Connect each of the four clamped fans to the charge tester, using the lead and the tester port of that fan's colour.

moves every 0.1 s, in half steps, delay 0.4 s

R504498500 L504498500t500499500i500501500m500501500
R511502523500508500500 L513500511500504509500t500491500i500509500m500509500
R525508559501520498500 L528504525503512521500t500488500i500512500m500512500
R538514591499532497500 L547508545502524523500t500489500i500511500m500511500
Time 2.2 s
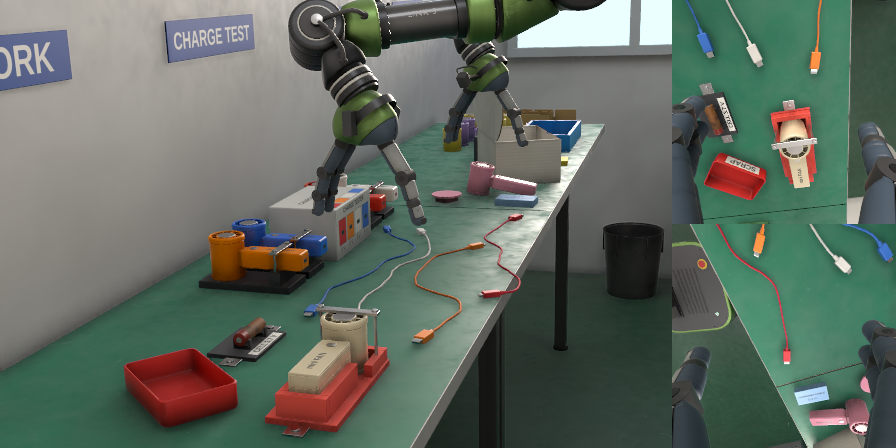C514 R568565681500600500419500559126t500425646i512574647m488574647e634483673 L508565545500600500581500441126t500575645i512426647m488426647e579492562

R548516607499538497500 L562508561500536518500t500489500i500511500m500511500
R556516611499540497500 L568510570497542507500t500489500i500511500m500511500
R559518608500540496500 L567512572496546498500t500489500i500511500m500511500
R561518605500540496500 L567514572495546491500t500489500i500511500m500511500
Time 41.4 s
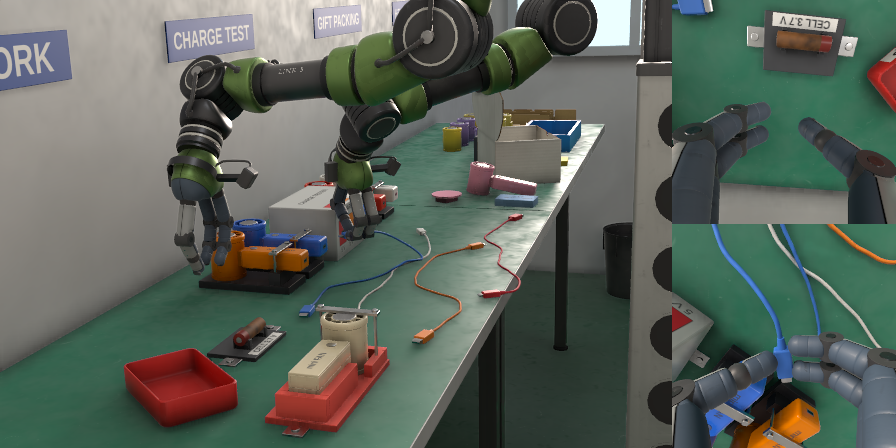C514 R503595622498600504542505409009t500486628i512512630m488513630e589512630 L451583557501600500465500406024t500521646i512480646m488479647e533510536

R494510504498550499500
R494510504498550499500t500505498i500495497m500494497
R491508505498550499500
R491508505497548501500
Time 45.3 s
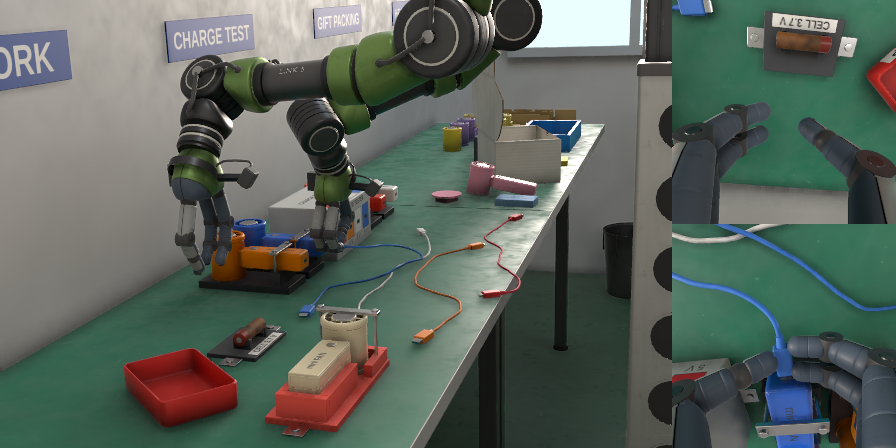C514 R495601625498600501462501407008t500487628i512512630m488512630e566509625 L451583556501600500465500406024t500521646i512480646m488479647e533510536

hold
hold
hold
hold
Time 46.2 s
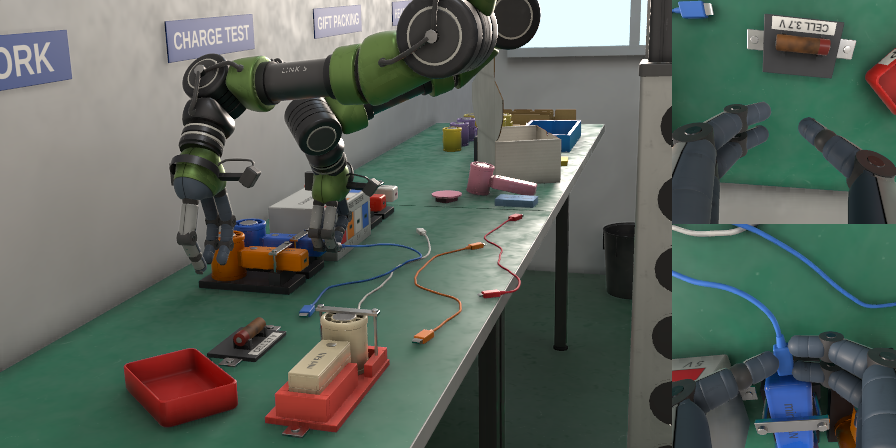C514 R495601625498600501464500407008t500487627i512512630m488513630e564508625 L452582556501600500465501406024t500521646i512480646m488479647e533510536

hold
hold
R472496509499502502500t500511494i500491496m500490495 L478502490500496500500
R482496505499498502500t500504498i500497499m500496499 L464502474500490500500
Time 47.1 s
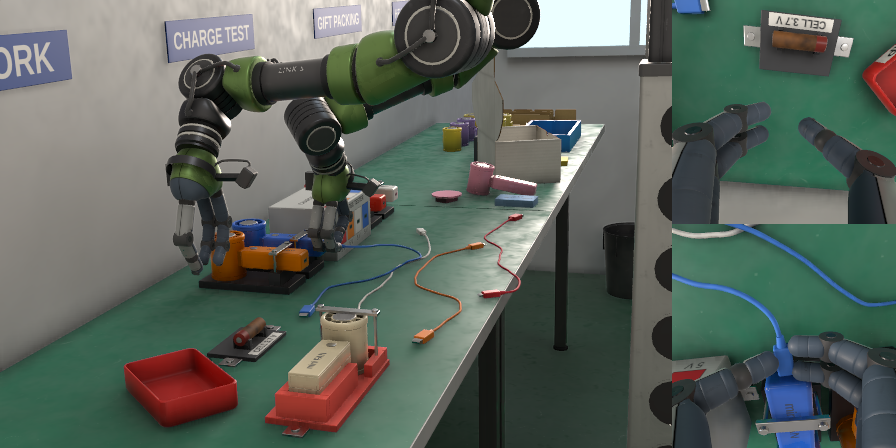C514 R495601625498600501462500407008t500487628i512512630m488513631e564508625 L450582554501600500466501406024t500521646i512480646m488479647e531509536

R507490495500500500500t500496501m500508501 L462496460499472502500
R512476488m500508502 L475498473500482500500
R519466478t500499501m500506501
R517466468500494500500m500501500 L498498495
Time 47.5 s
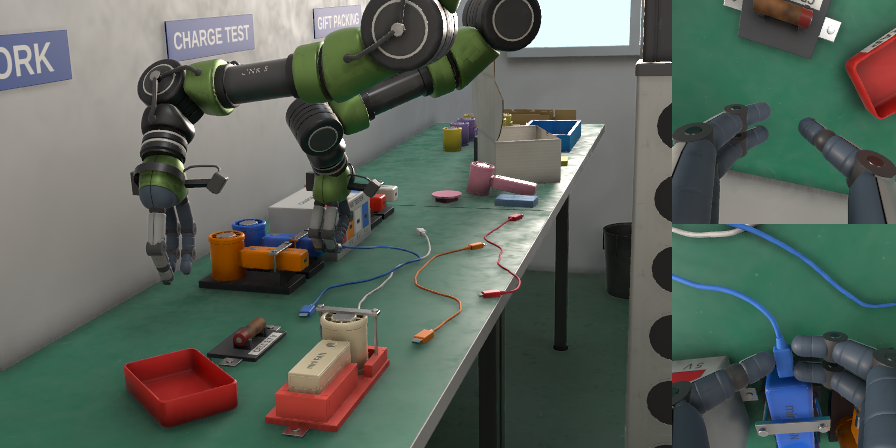C514 R495601625498600501463500407014t500483628i512515630m488514629e566509625 L440583547501600500486500401024t500521646i512480646m488479647e522507537

R512472461500484500500m500498500
R503480457500472500500t500500501
R496484454500460500500
R492490452500454500500
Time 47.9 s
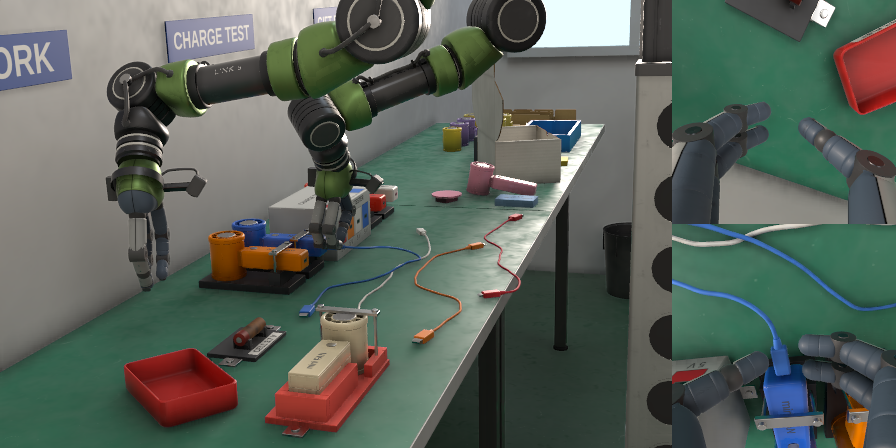C514 R496598623497600501463500407025t500479629i512520630m488522631e569509626 L435583542501600500499500400024t500521646i512480646m488479647e515504537

R490492451498452499500
R489496453498450499500
R488496452500450500500
R488498452500450500500
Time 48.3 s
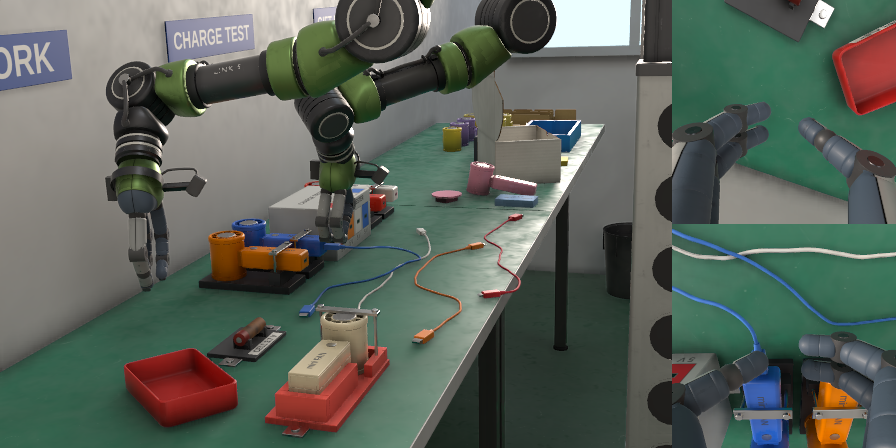C514 R497595617497600501475500403024t500479629i512520630m488521631e572510625 L435583541501600500499500400024t500521646i512480646m488479647e515504537

R488498452500450500500
R488500452500450500500
R487500454500450500500
R487498454500450500500
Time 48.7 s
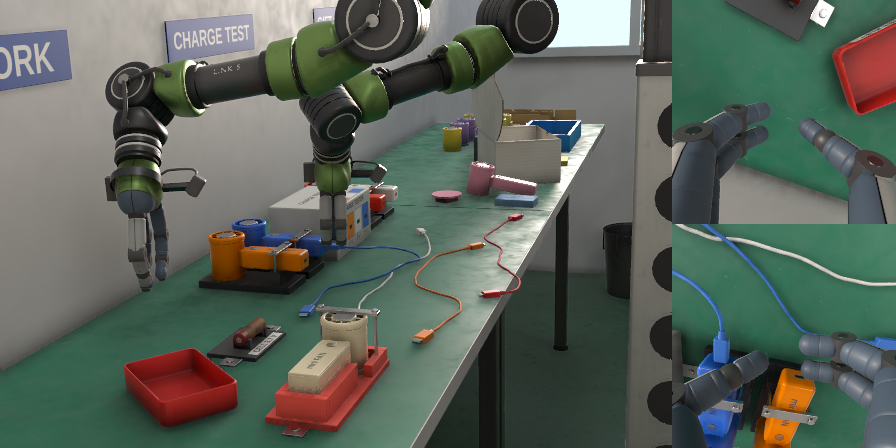C514 R495594609498600500503500400024t500479630i512520630m488520631e572510623 L435583541501600500499500400024t500521646i512480646m488479647e515504537

R487498454500450500500
R487498454500450500500
R487500454500450500500
R488502452500450500500
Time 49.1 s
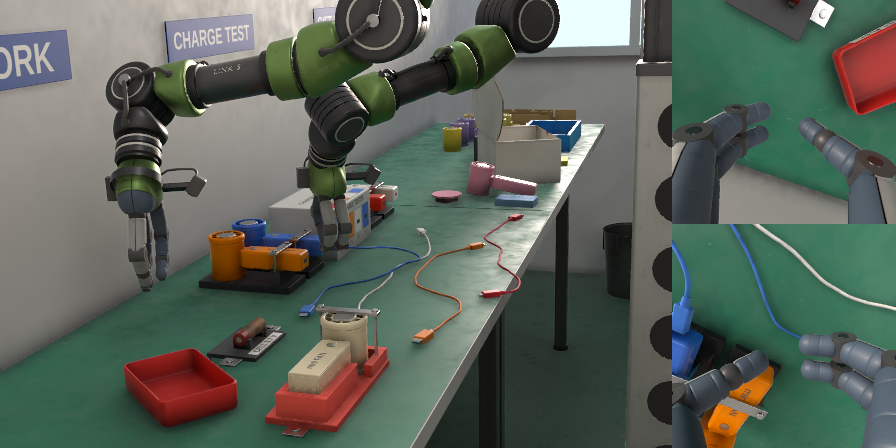C514 R493594601498600500531500405024t500479630i512520630m488520631e572510621 L435583541501600500499500400024t500521646i512480646m488479647e515504537

R488504452500450500500
R487508454500450500500
R487510454500450500500
R488516456500450500500
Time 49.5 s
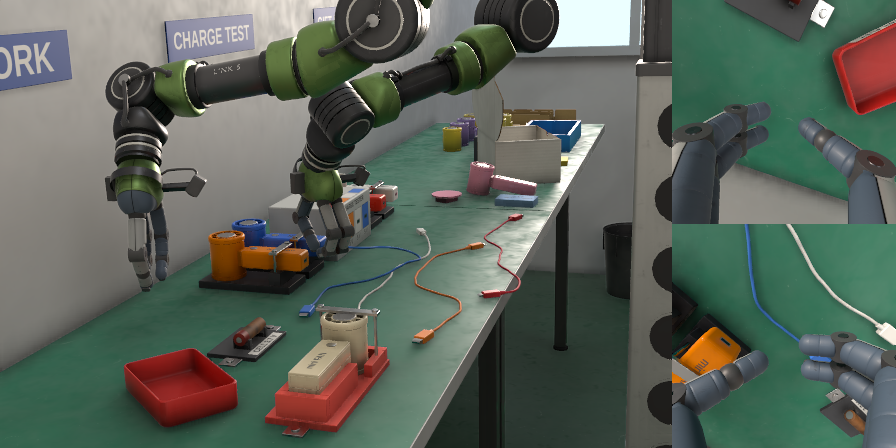C514 R490594593499600500556500417024t500479630i512520630m488520631e571509620 L435583541501600500499500400024t500521646i512480646m488479647e515504537

R489522459500450500500
R492530465500450500500
R493534472500452500500
R495540482500456500500
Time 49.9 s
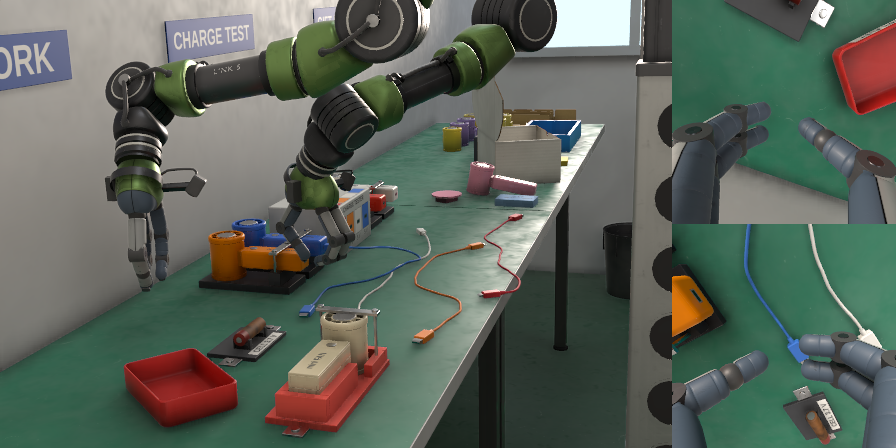C514 R487595585499600500577500436024t500479630i512520630m488520631e570509618 L435583541501600500499500400024t500521646i512480646m488479647e515504537

R498540490500464500500
R502530496
R503516499497488501500
hold
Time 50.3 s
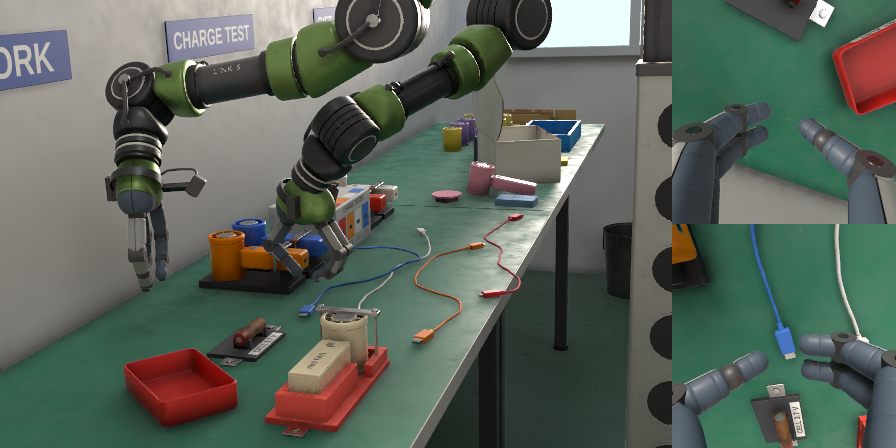C514 R485599579500600500592500460024t500479630i512520630m488520631e567508616 L435583541501600500499500400024t500521646i512480646m488479647e515504537

hold
R502498501500500500500
hold
hold
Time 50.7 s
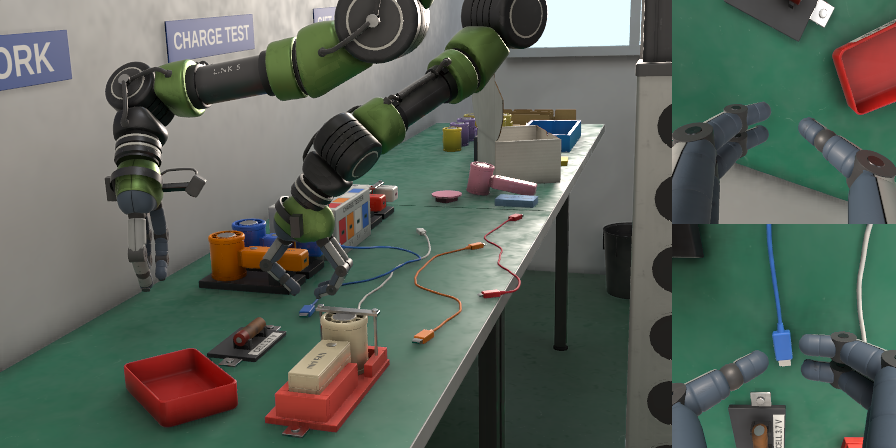C514 R485605577500600501597500476024t500479630i512520630m488520631e565507615 L435583541501600500499500400024t500521646i512480646m488479647e515504537

hold
hold
L503496504
hold
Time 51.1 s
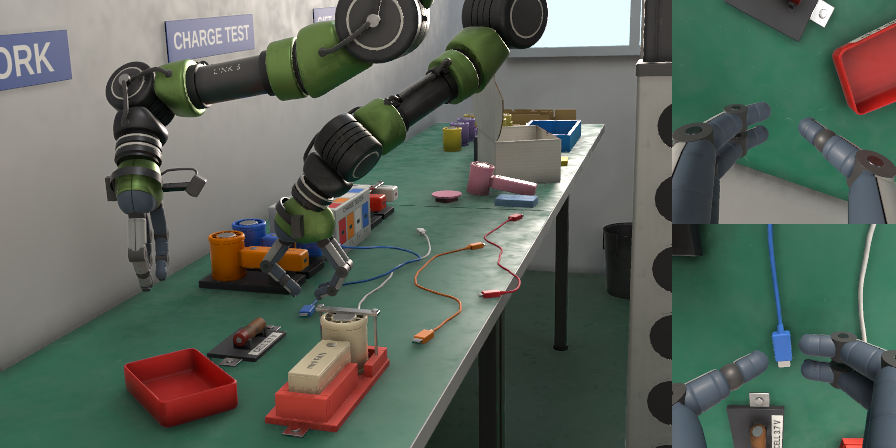C514 R485605578500600500597500476024t500479630i512520630m488520631e566507615 L435583541501600500499500400024t500521646i512480646m488479647e515504537

hold
hold
hold
R502516501
R502532501
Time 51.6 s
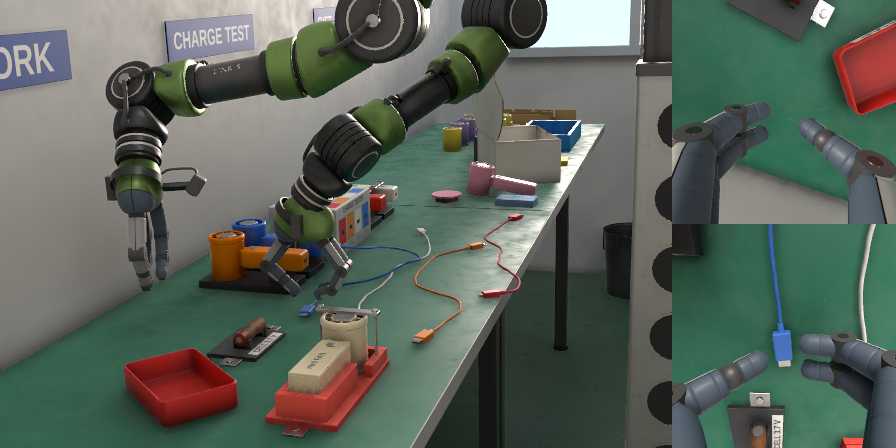C514 R485605578500600500597500476024t500479630i512520630m488520631e565507615 L435583542501600500499500400024t500521646i512480646m488479647e515504537

R502540501
R502536501
R500522500
hold
Rt500499500
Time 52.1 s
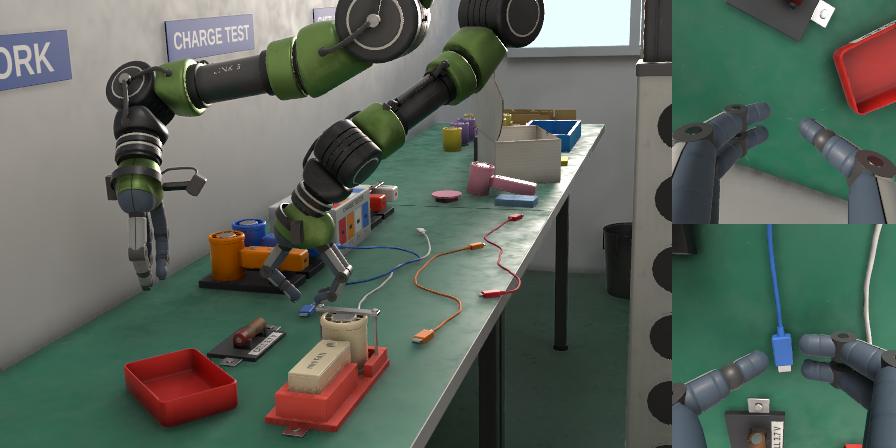C514 R485608578500600500597500476024t500479630i512520630m488520631e564507614 L435583542501600500499500400024t500521646i512480646m488479647e515504537

hold
hold
R504502502t500504501i500496501m500495500
hold
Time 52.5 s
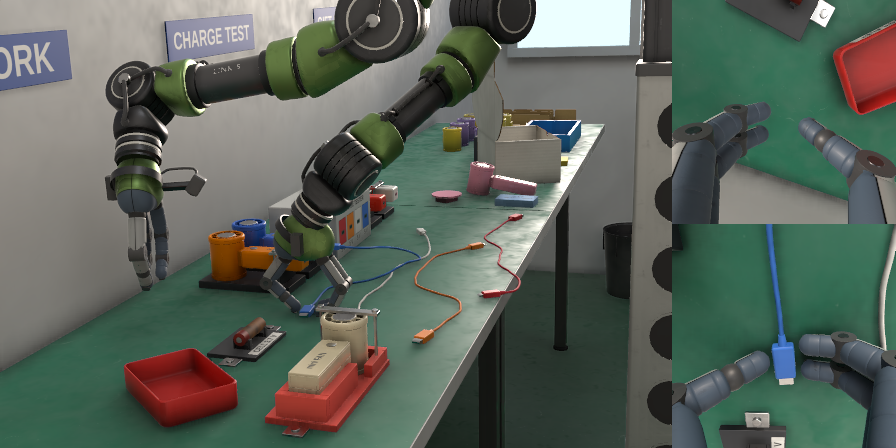C514 R485612577500600500597500476023t500480629i512520630m488520631e560505612 L435583542501600500499500400024t500521646i512480646m488479647e515504537

Rt500504501i500495500m500495500
Rt500504501i500495500m500495500
Rt500502501i500494500m500495500
R508504502t500501499i500499499m500499499
Rt500505496i500497497m500497497
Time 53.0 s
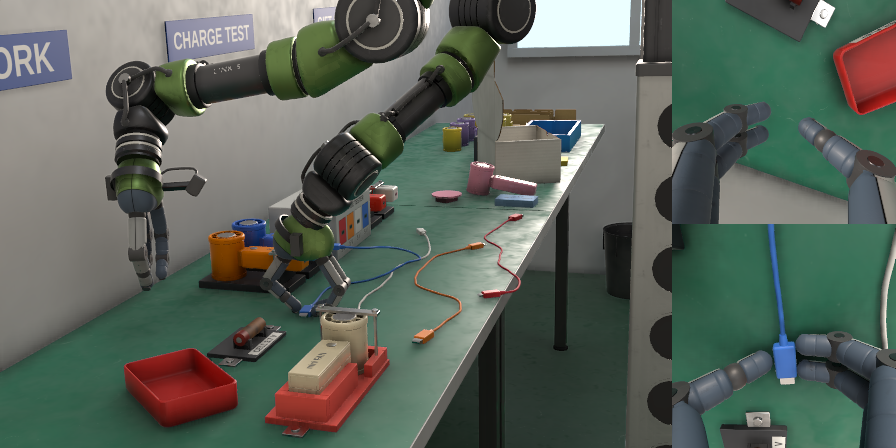C514 R484612577500600500597500476017t500483629i512517631m488516631e560505611 L435583542501600500499500400024t500521646i512480646m488479647e515504537

Rt500510494i500494496m500494496
Ri500493496m500493496
hold
hold
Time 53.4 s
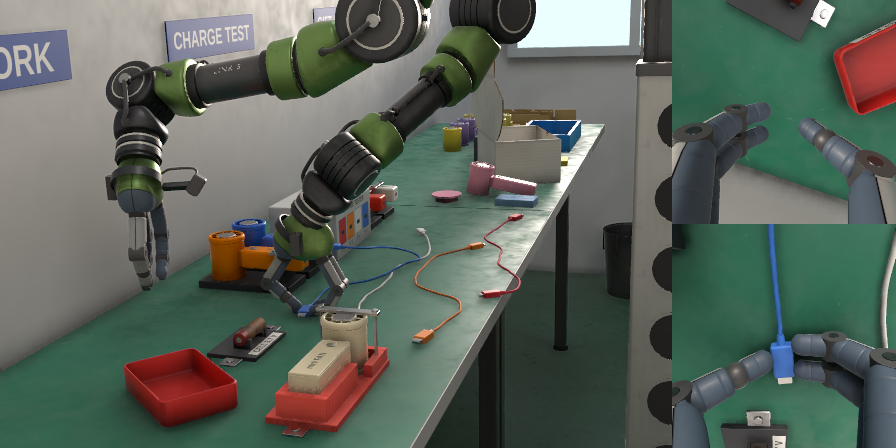C514 R484612577500600500597500476014t500483629i512514631m488514631e560505611 L435583542501600500499500400024t500521646i512480646m488479647e515504537

R504480502
R504460502500502500500
R504428502500506500500
R505408507500510500500
R518408533500522500500
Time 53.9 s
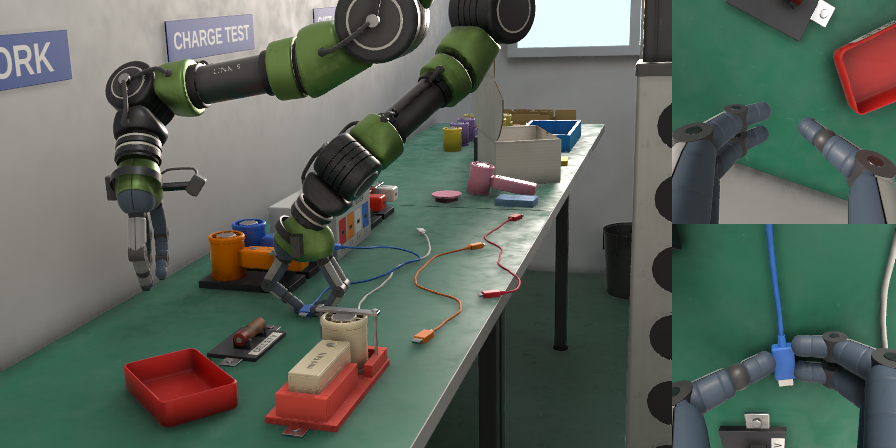C514 R485612577500600500597500476012t500485628i512514630m488514630e560505611 L435583542501600500499500400024t500521646i512480646m488479647e515504537

R532420564499534497500
R544448594499544497500
R550470613499550497500
R555486622501550498500
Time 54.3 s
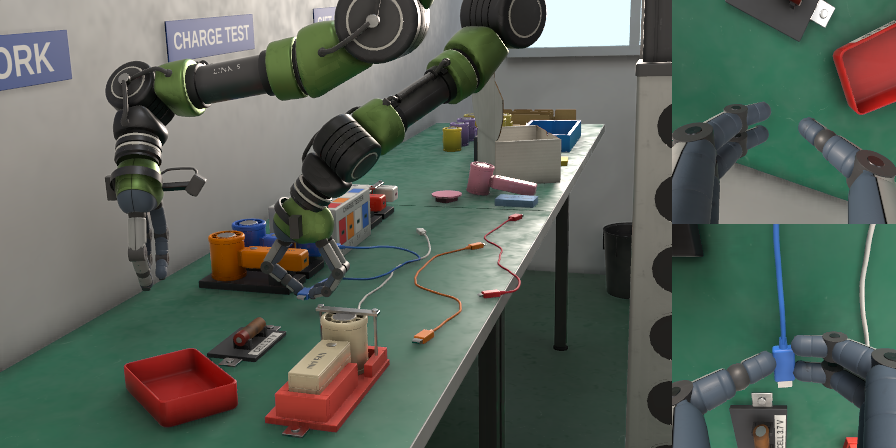C514 R485603578500600500596500474012t500485628i512514630m488514630e566508615 L435583542501600500499500400024t500521646i512480646m488479647e515504537

R556494624501550498500i500492495
R556498624501550498500
R556500624500550500500
R554500623500550500500
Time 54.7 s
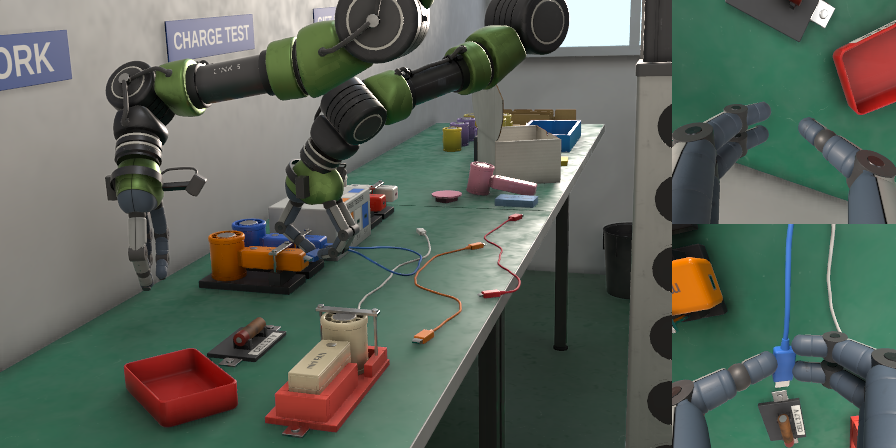C514 R490593590501600499589499454011t500486627i512514631m488513630e577511623 L435583542501600500499500400024t500521646i512480646m488479647e515504537

R554500623500550500500
R554500623501550498500
R556500624501550498500
R556498624501550498500
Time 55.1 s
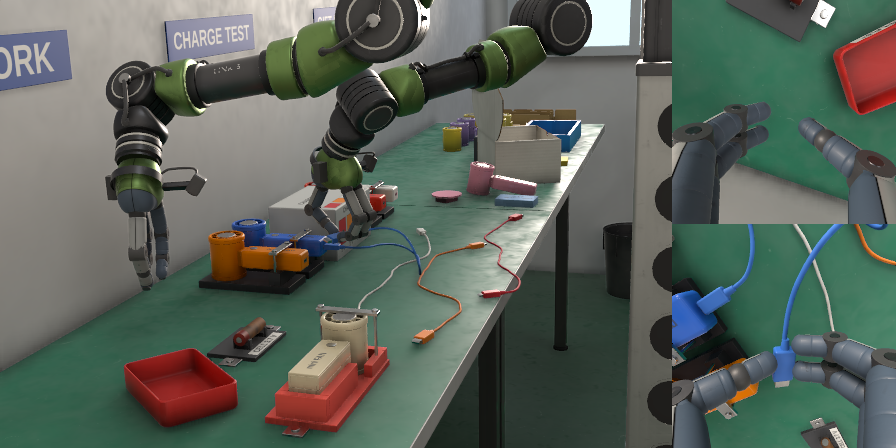C514 R499592610501600498572498431011t500486627i512514630m488513630e588512630 L435583542501600500499500400024t500521646i512480646m488479647e515504537

R554498623500550500500t500506498
R555500622500550500500
R555500622500550500500
R555500622501550498500
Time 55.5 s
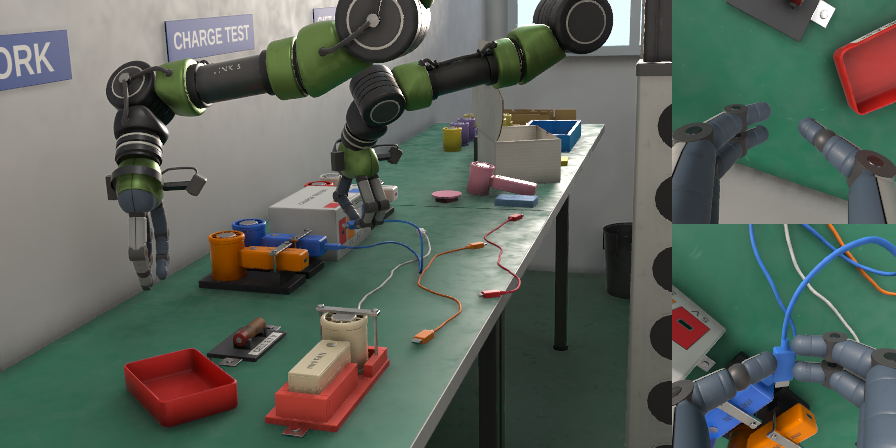C514 R507592631501600497550497413011t500486627i512514630m488513630e597511632 L435583542501600500499500400024t500521646i512480646m488479647e515504537

R552502623501550498500
R551510615501550498500
R543522605500550500500
R519536576500550500500
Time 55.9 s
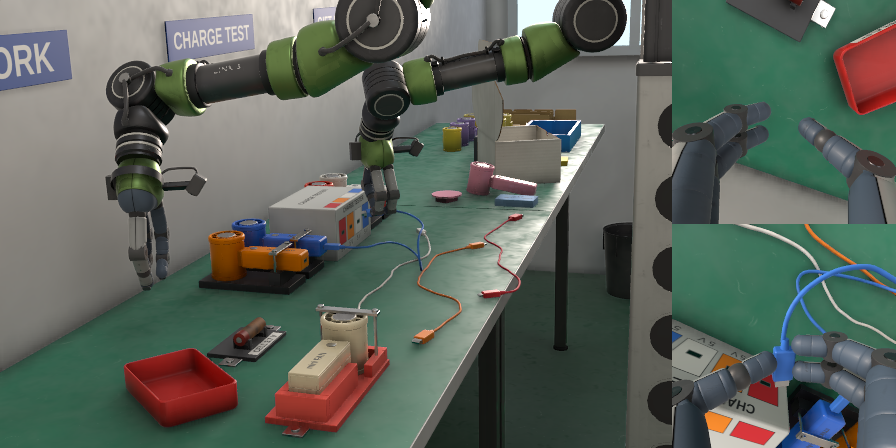C514 R516592651501600496523496403011t500486628i512514631m488513630e602511630 L435583542501600500499500400024t500521646i512480646m488479647e515504537

R492546549502548501500
R474546527503542499500
R470536517501536498500
R478520509t500505498m500495498
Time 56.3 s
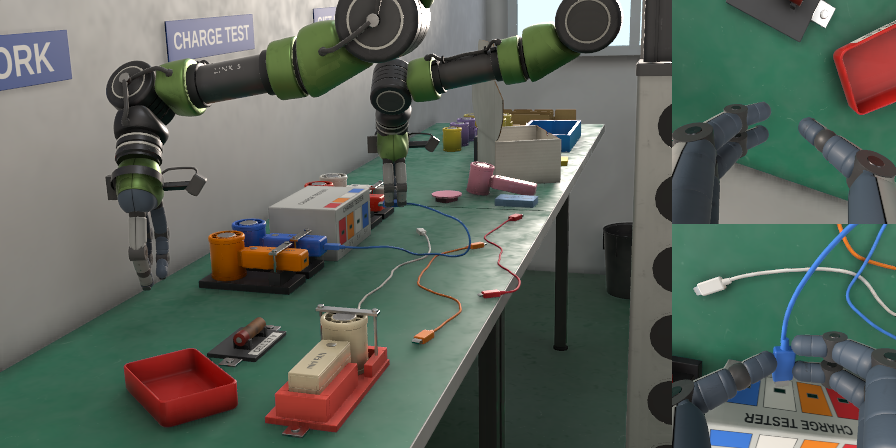C514 R524594670500600495495495400011t500486628i512514631m488513630e601511627 L435583542501600500499500400024t500521646i512480646m488479647e515504537

R489508504500512500500t500503499i500493495m500496498
hold
Ri500493496m500496498
hold
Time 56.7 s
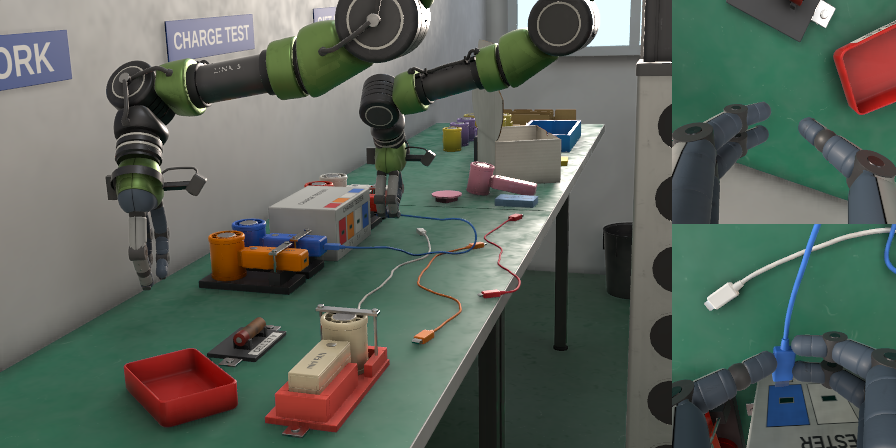C514 R522601676499600495471495405011t500486628i512514631m488513630e591512630 L435583542501600500499500400024t500521646i512480646m488479647e515504537

hold
R496496500497492505500
R494494499492486512500
R491494500488478516500
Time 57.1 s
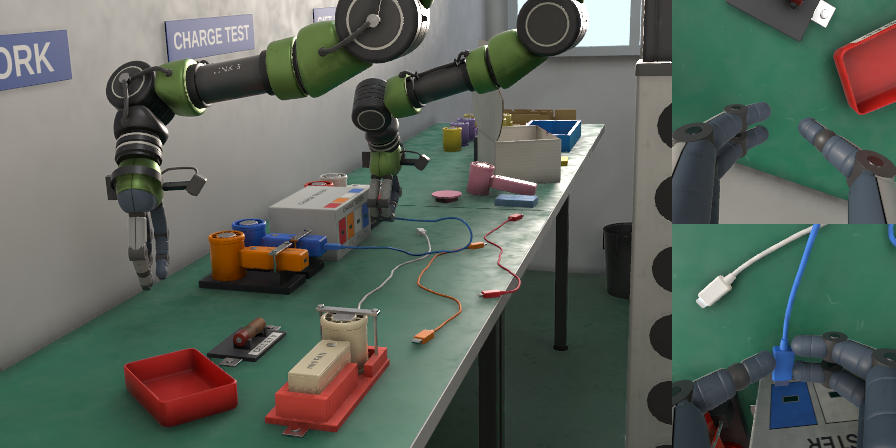C514 R520602677499600495465495406012t500485628i512514630m488513630e588512631 L435583542501600500499500400024t500521646i512480646m488479647e515504537

R490496502485476517500
R489498504489480513500
R488498506494488508500
R489498504
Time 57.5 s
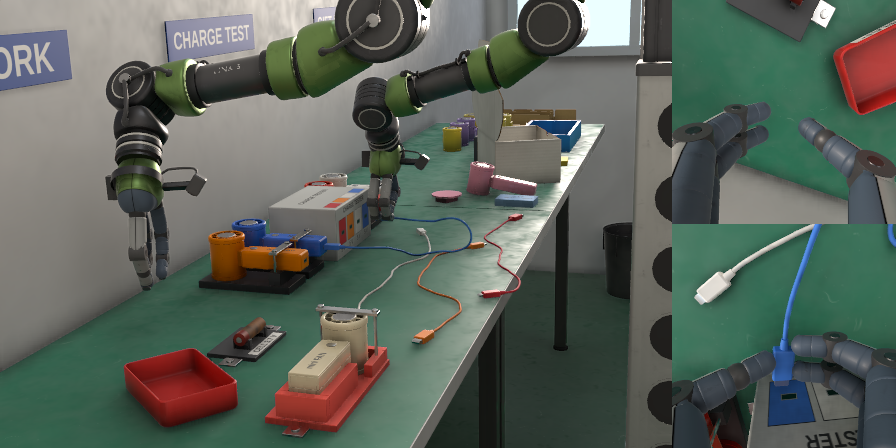C514 R519602677497600494469493405012t500485628i512514630m488513630e589512631 L435583542501600500499500400024t500521646i512480646m488479647e515504537

R489498504
R488498503
R487498505t500505498i500493496
Rt500506497i500492495m500495498
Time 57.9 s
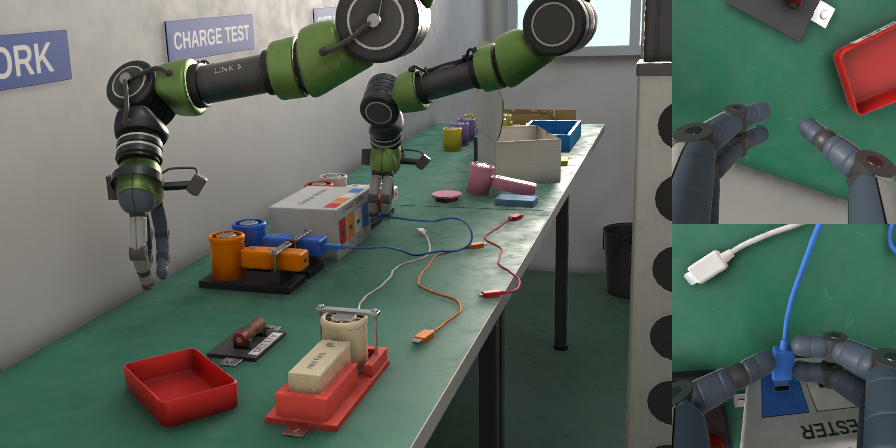C514 R518602677490599486480485403012t500485628i512514630m488513630e591512630 L435583542501600500499500400024t500521646i512480646m488479647e515504537

Rt500507497
Ri500491495 L500500500
Rt500507497m500494497
hold
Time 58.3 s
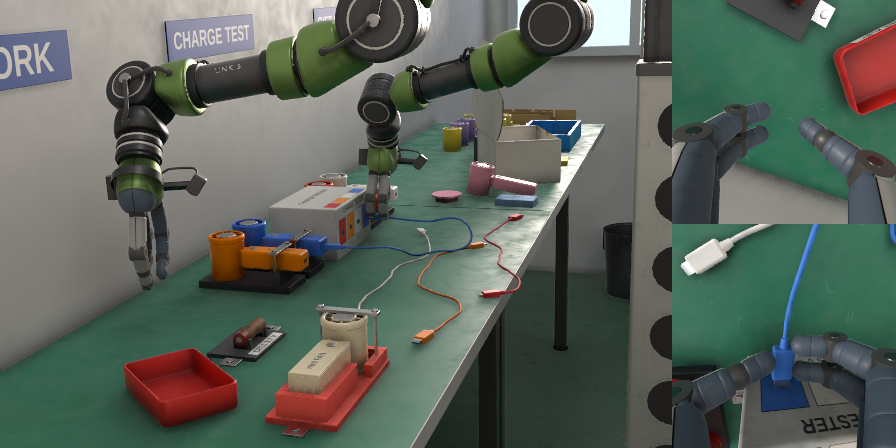C514 R516601678490599486481484403012t500485628i512514630m488513630e589512631 L435583542501600500499500400024t500521646i512480646m488479647e515504537

hold
R491496505
R487496505t500511494i500487492m500491495
R481496507t500512492i500486491m500490494
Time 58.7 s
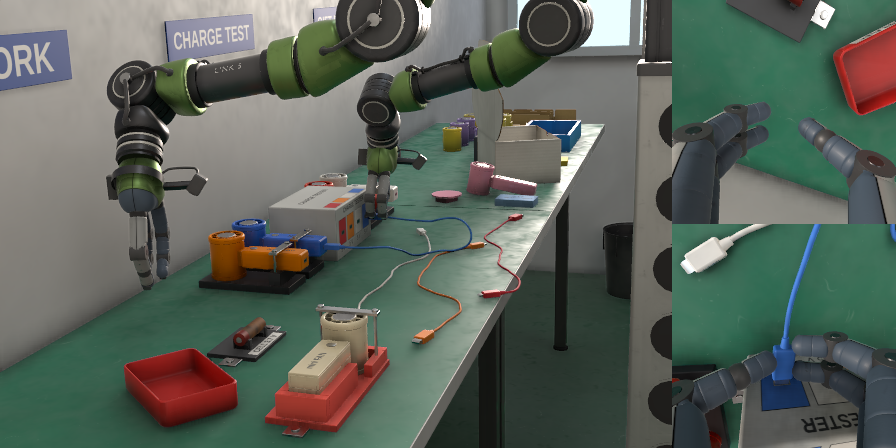C514 R516602678490599486481484403011t500486628i512515630m488513630e589512631 L435583542501600500499500400024t500521646i512480646m488479647e515504537

R478496509t500513493i500485491m500489494
R473496509
R470494512t500514491i500486493m500489494
R467494513
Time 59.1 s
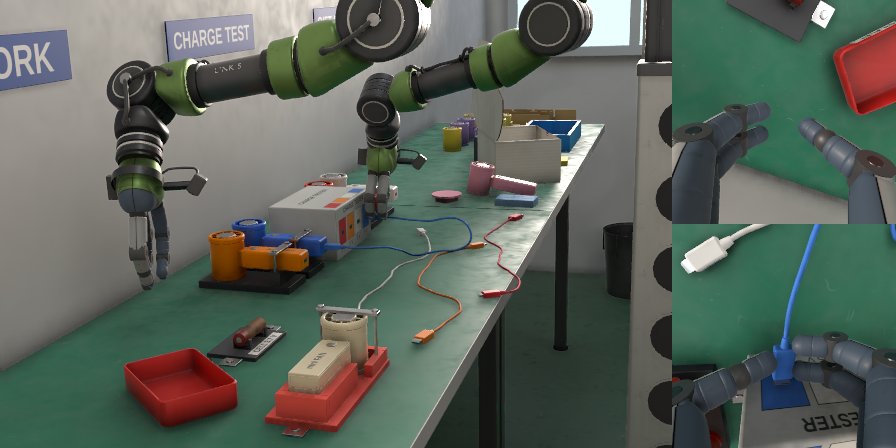C514 R516601678490599486481484403010t500486628i512515630m488513630e589512631 L435583542501600500499500400024t500521646i512480646m488479647e515504537

R463494513
R459494516
hold
hold
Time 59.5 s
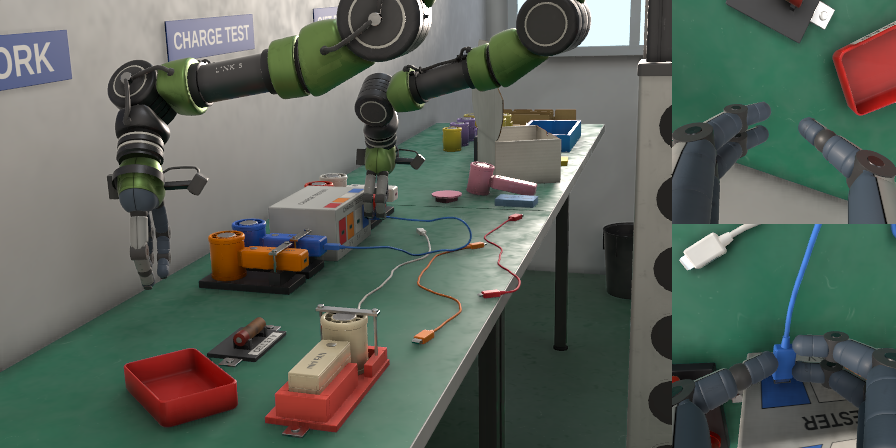C514 R515602678491599485481484403010t500487627i512515630m488513630e588512632 L435582542501600500499500400024t500521646i512480646m488479647e515504537

hold
R468492511
R471492510t500509495i500490496m500492496 L494502495
R479494508t500502499i500497499m500498499 L488502479
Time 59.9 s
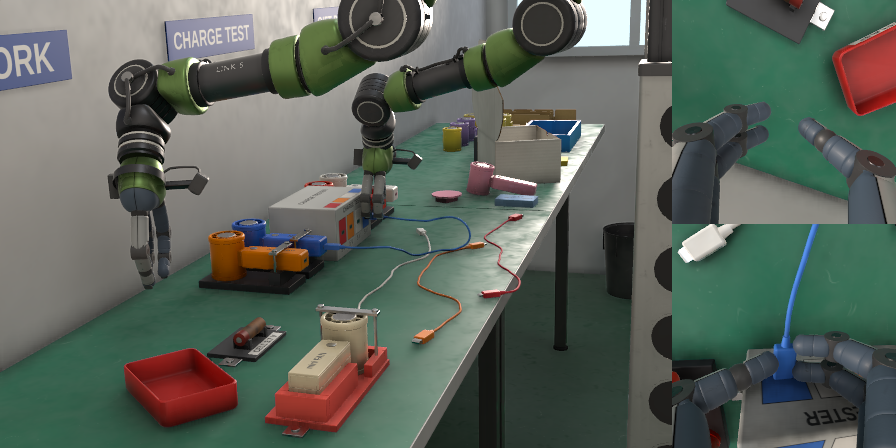C514 R514602678491598485481484403010t500487627i512516630m488513630e586512633 L435582542501600500499500400024t500521646i512480646m488479647e515504537

R487496505t500499500i500501500m500501500 L481502462
R496498500t500498500i500502500m500502500 L476502449
R506500496t500497500i500502500m500503500 L475502441
R509500495t500497499i500502499m500504500 L478500439
R511498496 L481498438
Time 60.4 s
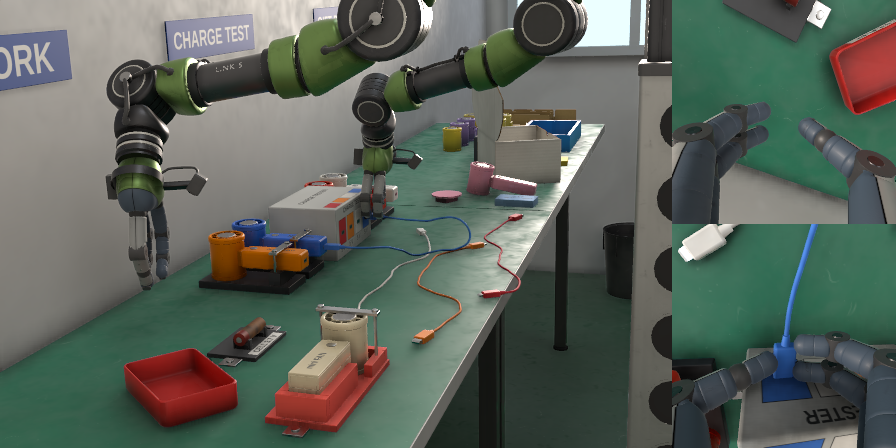C514 R514601679490598486481484403012t500486627i512517631m488514630e586512632 L435582540501600500499500400024t500521646i512480646m488479647e514504537

R512496494t500498500m500504501 L483496443
R515488492t500499501 L486496451
R519474483t500498502 L491498469
R521464466500498500500t500498502
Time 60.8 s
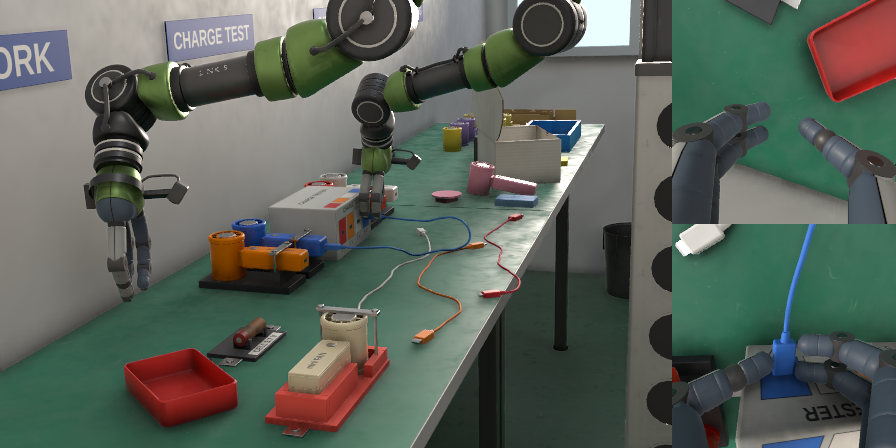C514 R513602679490598486481484403018t500483627i512519631m488516629e587512632 L430583531501600500499500400024t500521646i512480646m488479647e512503534

R518462435501490498500m500501500
R509468407501480498500t500499501
R498478384503466499500
R490488373503456499500t500499500
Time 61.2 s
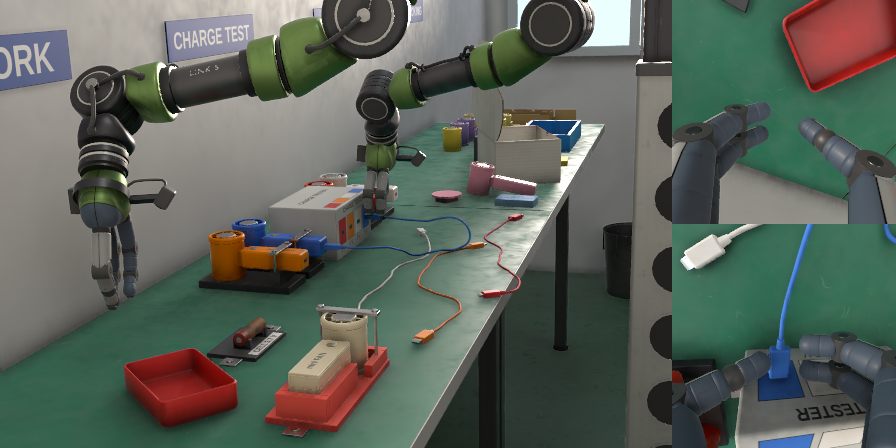C514 R516599677490599486481484403022t500481628i512520630m488519630e590512630 L428583523501600500499500400024t500521646i512480646m488479647e510502532

R485494369504450497500t500499500
R482498367504448497500
R482500367503448499500
R482500367503448499500
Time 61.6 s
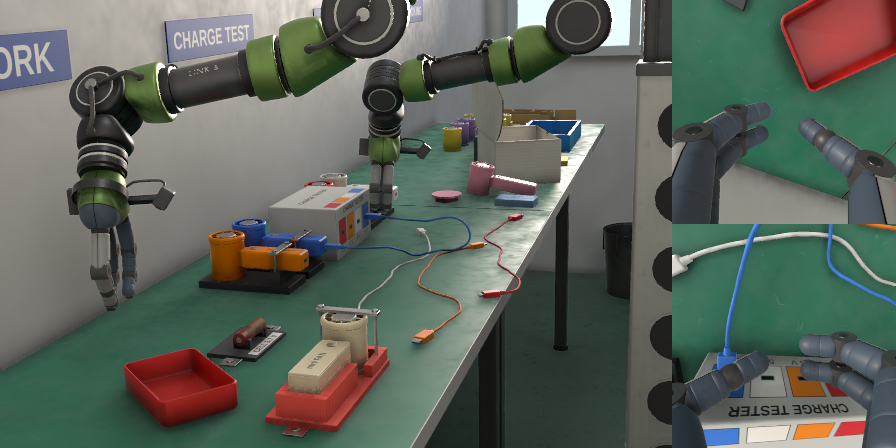C514 R517594662492599487493486401023t500480629i512520630m488520630e598511628 L428583523501600500499500400024t500521646i512480646m488479647e510502532

R482500365503446499500
R482498365504446500500 L503498499
R482498365504446502500
R482500365504448502500
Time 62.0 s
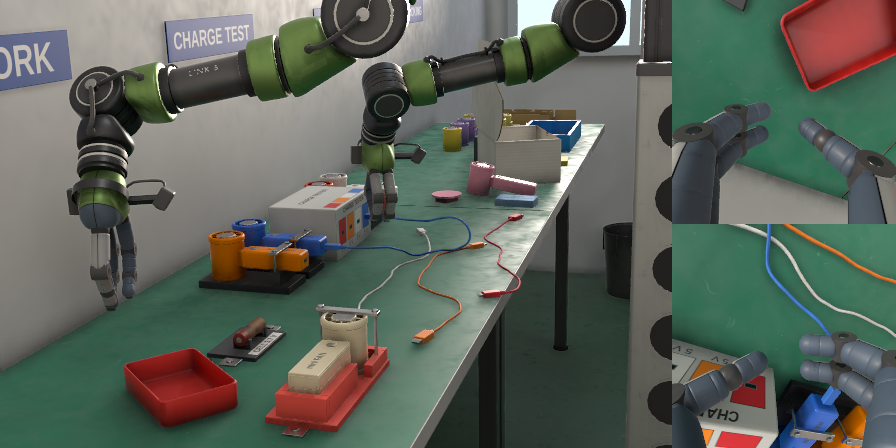C514 R514594640497599488521489403024t500479629i512520630m488520630e602511630 L427583523501600500499500400024t500521646i512480646m488479647e510502532

R481500364502448501500
R481500364502448501500
R481498364504446502500
R482498365504446502500
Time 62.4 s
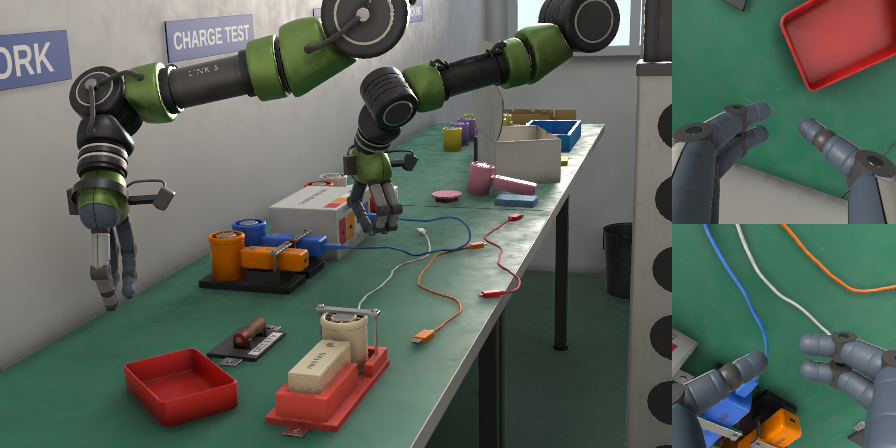C514 R511594619501600491549492413024t500479629i512520630m488520630e599511633 L428583523501600500499500400024t500521646i512480646m488479647e510502532

R482498365504446502500
R484502366504448502500
R483508370503448504500
R486518380503448504500
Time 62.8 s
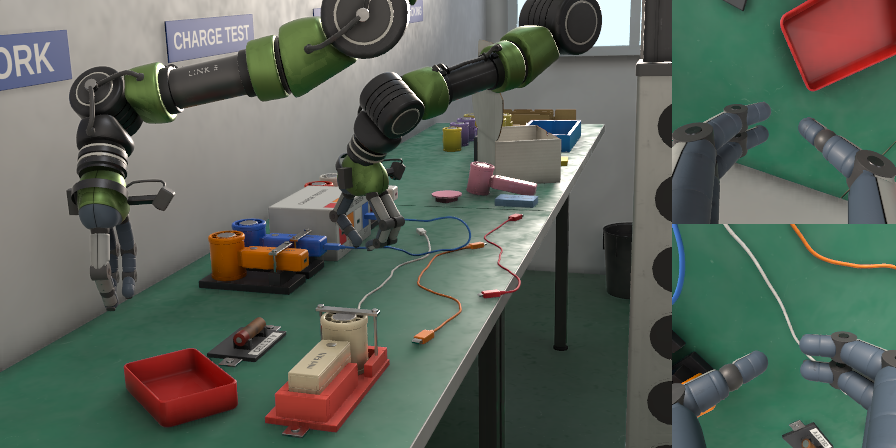C514 R508594597502600494572495431024t500479629i512520630m488520630e591512632 L427583523501600500499500400024t500521646i512480646m488479647e510502532

R489534402503448504500
R493546428501450503500
R497552456501454503500
R499548479501462503500
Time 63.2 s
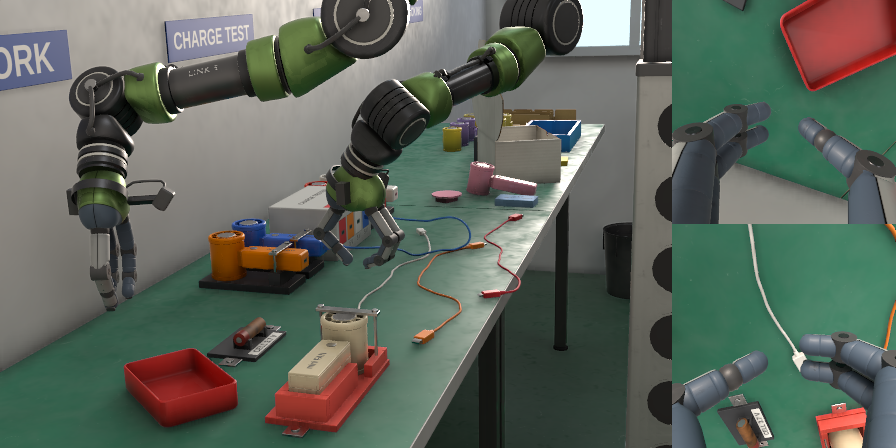C514 R504595575502600498589497455024t500479629i512520630m488520630e582511624 L427583523501600500499500400024t500521646i512480646m488479647e510502532

R502532492
R503516499499488502500
hold
hold
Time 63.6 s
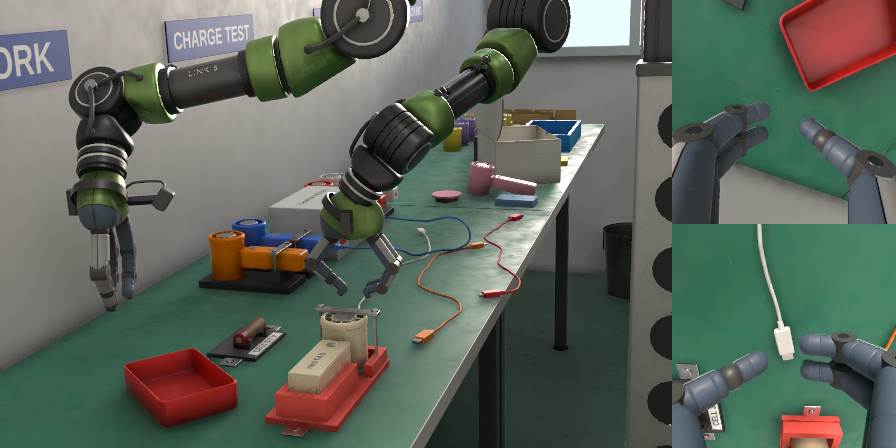C514 R503602564501600500598499482024t500479629i512520630m488520630e575510616 L427583523501600500499500400024t500521646i512480646m488479647e510502532

hold
R504514502
R504530502
R504540502
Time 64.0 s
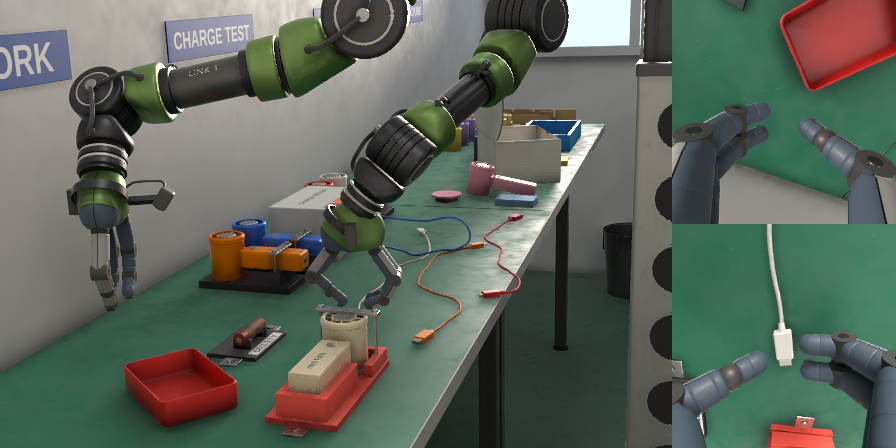C514 R503605563500600500599500490024t500479629i512520630m488520630e574509615 L427583523501600500499500400024t500521646i512480646m488479647e510502532

R502536501499500502500
R504524502
hold
hold
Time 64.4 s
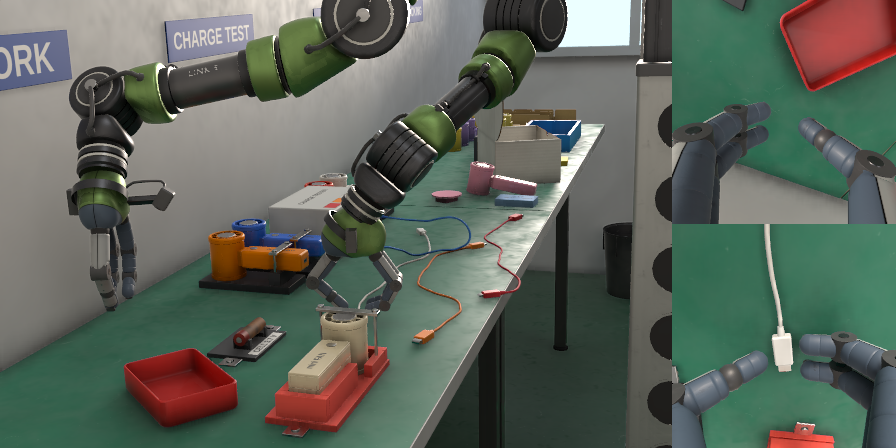C514 R503608563500600500599500489024t500479629i512520630m488520630e574509615 L427583523501600500499500400024t500521646i512480646m488479647e510502532

hold
hold
Rt500504500i500495500m500495500
hold
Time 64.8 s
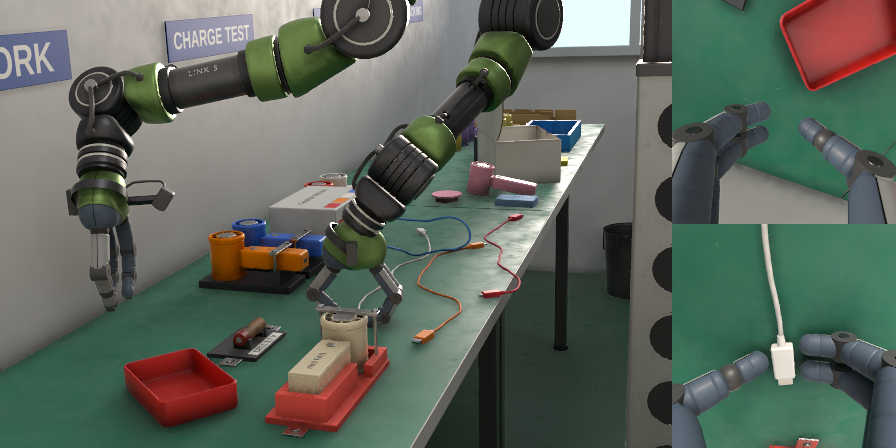C514 R503612563500600500599500489024t500479629i512520630m488520630e571508612 L427583523501600500499500400024t500521646i512480646m488479647e510502532

hold
Rt500504501i500495500m500495500
Rt500504501i500495500
R504502502t500499501i500498500m500501500
R504506502t500503498i500498498m500498498
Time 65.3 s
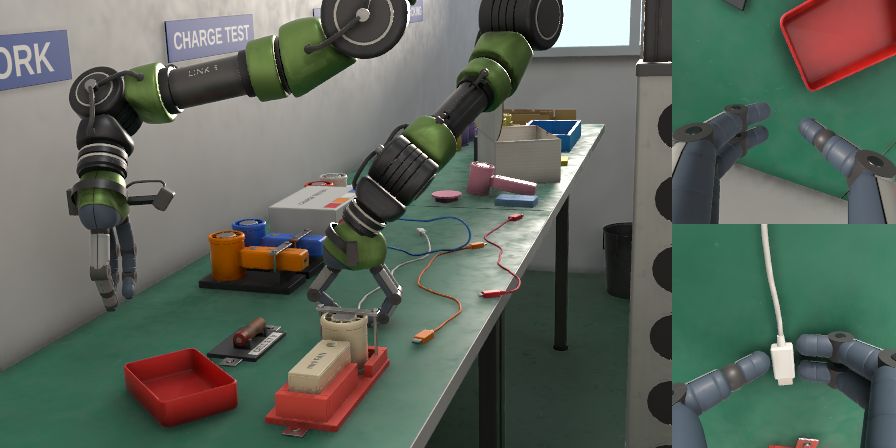C514 R503612563500600500599500489019t500481629i512517630m488517630e571508612 L427583523501600500499500400024t500521646i512480646m488479647e510502532

Rt500507496i500496497m500495497
R504504502t500510494i500493496m500492496
Rt500509495m500493497
Rt500508496
